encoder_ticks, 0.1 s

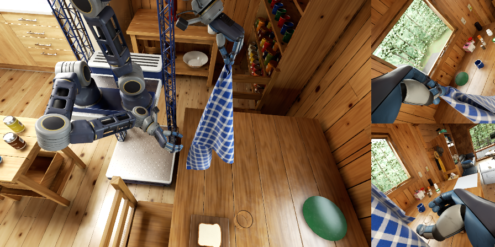R joints -11 81 68 127 1 -76 12, 441 389 399, -10 97 -24, 99 10 0, 39, tips 13 14 104, 17 66 105, 4 65 105, -10 66 102. L joints 110 -13 34 94 -165 -48 170, 387 524 787, 8 19 -98, -37 -91 -21, 0, tips 22 -37 103, 18 -45 106, 5 -27 98, -10 -39 103. Torso joints 716. Camera 866 434 1116, -59 -3 -81, -9 100 2
1921,2970,2826,3492,2054,1178,2186,39,13,14,104,17,66,105,4,65,105,-10,66,102,3301,1899,2439,3117,172,1500,3980,0,22,-37,103,18,-45,106,5,-27,98,-10,-39,103,716

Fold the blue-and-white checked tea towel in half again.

1921,2970,2826,3493,2053,1179,2186,40,13,13,104,17,66,105,4,65,105,-10,66,102,3301,1899,2439,3117,172,1500,3980,0,19,-72,77,14,-14,88,5,-27,98,-10,-39,102,716
